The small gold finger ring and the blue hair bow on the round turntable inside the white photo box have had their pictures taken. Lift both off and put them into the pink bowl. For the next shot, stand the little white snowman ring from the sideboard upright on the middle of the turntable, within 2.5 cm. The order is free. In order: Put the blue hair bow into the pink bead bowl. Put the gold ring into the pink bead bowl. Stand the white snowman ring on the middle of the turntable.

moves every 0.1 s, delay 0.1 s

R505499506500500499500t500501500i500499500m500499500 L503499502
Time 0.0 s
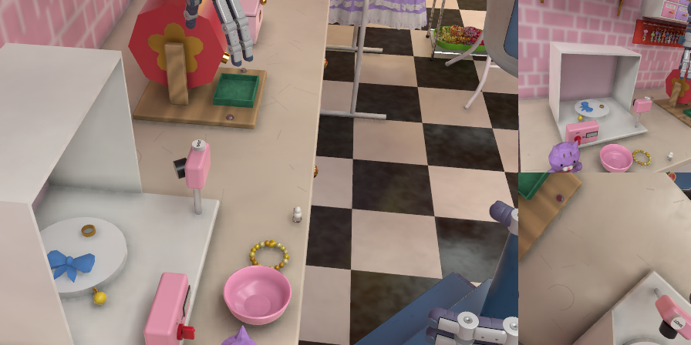C540 R482623484501600503562502421126t500425646i512574647m488574647e536541545 L547603342418506557557492582126t500575645i512426647m488426647e645540341

R506498509501499497500t500512500i500488500m500488500
R504499505501496497500
R502501500502492497500t500511499i500489499m500489499
R500502495504488497500t500507499i500490499m500490499
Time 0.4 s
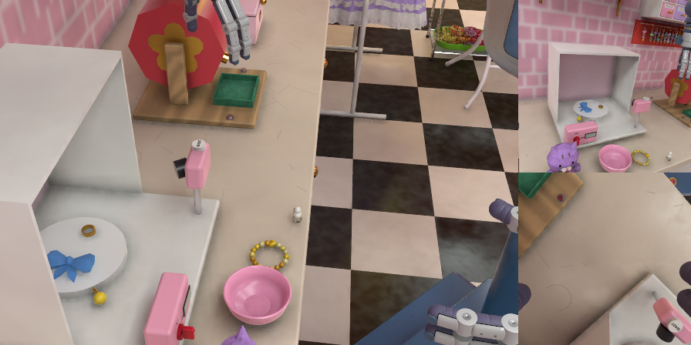C540 R482623484504600505565501424109t500436646i512562647m488562647e536539542 L547603341418506557557492582126t500575645i512426647m488426647e645540342

R497503492505484496500t500506500i500489500m500489500
R496503490506483496500t500506500i500488500m500488500
R494504489506483496500t500506500i500488500m500488500
R494504489506483496500t500507500i500488500m500488500
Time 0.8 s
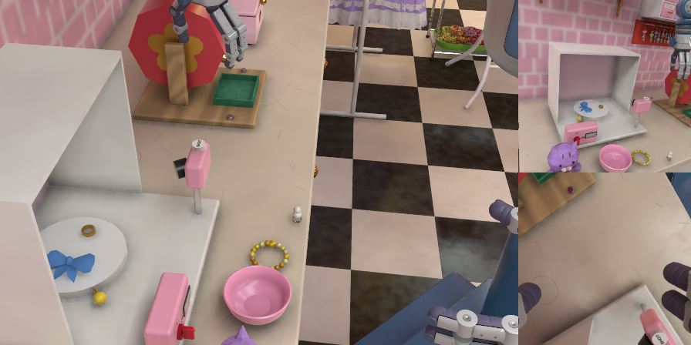C540 R479625479507599514581503441089t500444646i512550647m488550647e533530526 L547604341418506557557492582126t500575645i512426647m488426647e645540342

R494503488506483496500t500508500i500488500m500488500
R495503488506482496500t500509500i500488500m500488500
R495503487506483496500t500509500i500495500m500495500
R495503487506483496500t500509500i500495500m500495500
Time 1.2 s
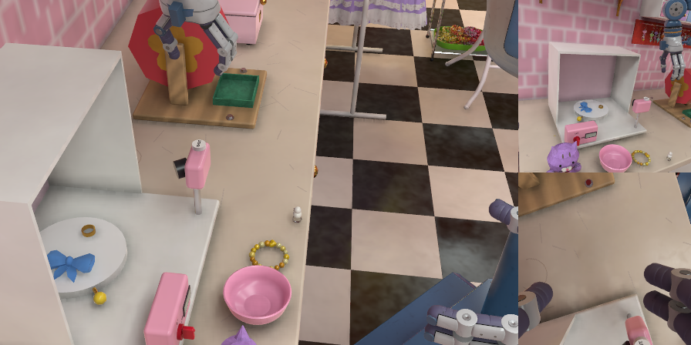C540 R476627473508596525593501464065t500453646i512536647m488536647e531526506 L547604341418506557557492582126t500575645i512426647m488426647e645540342

R495503487506483497500t500509500
R495503486506483497500t500503500i500497500m500497500
R495503485506483497500t500514498i500488498m500488498
R496503485507483497500t500503500i500498500m500498500
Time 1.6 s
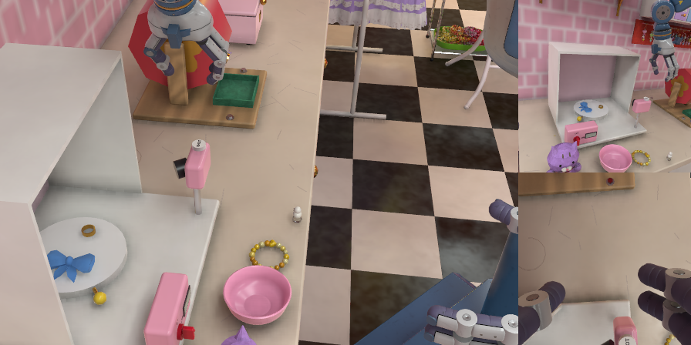C540 R473628466506593536599498488054t500461646i512532647m488532647e530528489 L547604341418506557557492582126t500575645i512426647m488426647e645540342

R496504485507483497500t500513498i500492499m500492499
R495504484507482498500t500499501i500505501m500505501
R495503484506482499500
R495503483506483500500t500495501
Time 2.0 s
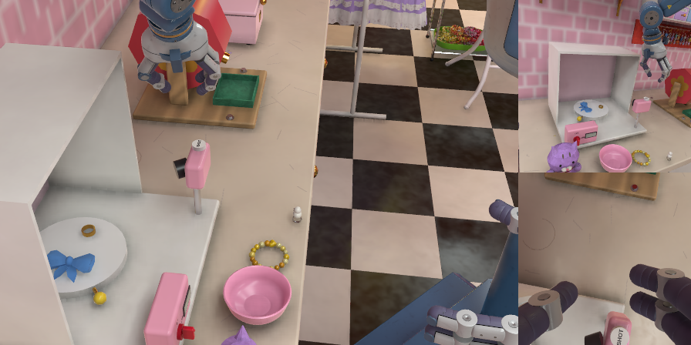C540 R470630459499589546599494514041t500470645i512528646m488528646e530531475 L547604341418506557557492582126t500575645i512426647m488426647e645540342

R495504483506482500500i500503500m500503500 L503498500
R494504482506482501500
R493504482506482501500
R492504481507482502500
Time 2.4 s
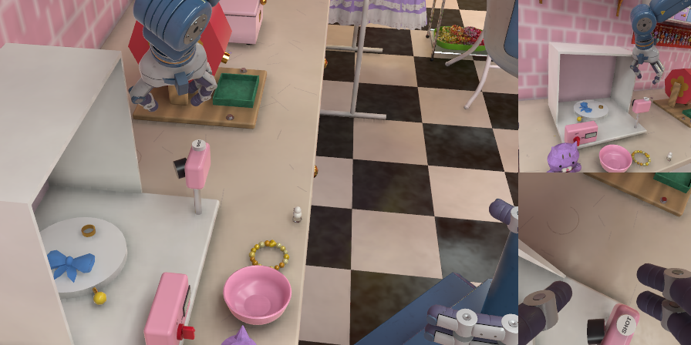C540 R466633450485584553591491541049t500466646i512532647m488532647e533536462 L547603341418506557557492582126t500575645i512426647m488426647e645540342

R492504481507482502500
R493505481506482502500
R492505480506482503500
R492506480506482503500
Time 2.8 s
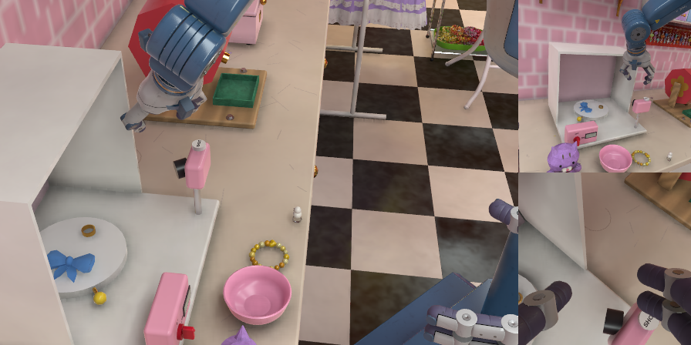C540 R462635442469578555578488562049t500466646i512532647m488532647e536541454 L547603341418506557557492582126t500575645i512426647m488426647e645540342

R491507479506482503500
R491509478506482503500
R490511478505482503500
R489514478505481503500
